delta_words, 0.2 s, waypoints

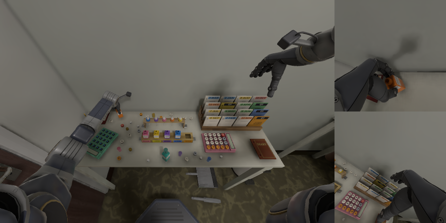R 342 260 370, 0 100 0, 0 0 100, 96, tips 15 -12 123, 21 106 124, 4 106 125, -13 107 122, -28 104 102. L -344 631 575, 0 100 0, 55 0 -83, 28, tips 15 -23 124, 24 -66 125, 6 -66 125, -10 -40 65, -21 -39 59. Base. Head 0 48. Camera 694, 0 74 67, 100 0 0

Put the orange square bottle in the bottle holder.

R tipaway 0 L right 6 up 29 near 3 cw 1 close 17t502478494i498510497m500509496r500500497l501500497 B500500500 E500500
